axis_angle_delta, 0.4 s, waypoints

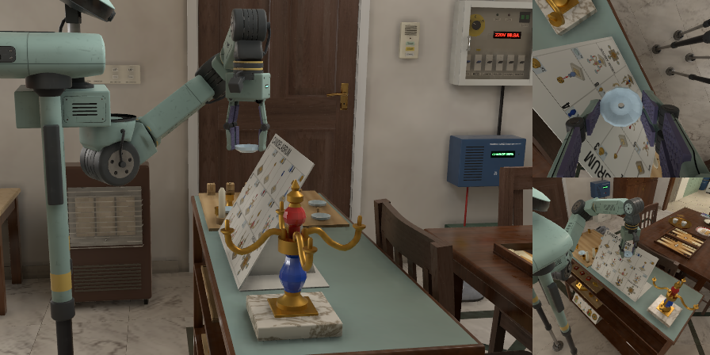R 504 -241 290, 0 -1 -100, -81 59 -1, 54. Base. Camera 139 -1622 515, 28 94 -21, 96 -28 2

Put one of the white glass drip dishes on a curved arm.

position: 1.3 -13.6 -3.3; rotation: -0.93 -0.36 0.08 0.6; gripper: 4.4
